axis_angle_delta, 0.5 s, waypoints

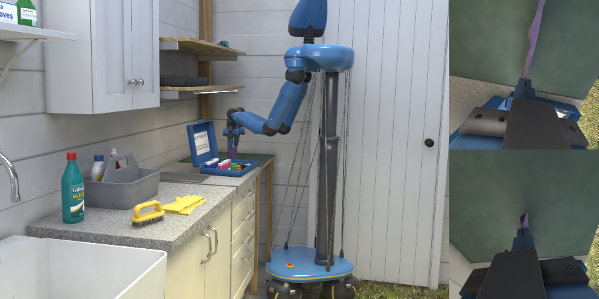R 521 -178 108, 9 7 -99, -100 3 -9, 2. L 525 -22 109, 9 -7 -99, -100 3 -9, 2. Base. Camera -272 3079 538, 26 -96 -14, -97 -26 1

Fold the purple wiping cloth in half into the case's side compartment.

right position: -0.1 0.0 0.7; rotation: 0.35 -0.94 0.00 0.8; gripper: 0.0
left position: -0.1 0.1 0.7; rotation: -0.27 -0.96 0.01 0.9; gripper: 0.0
base: 0.0 0.0 0.0
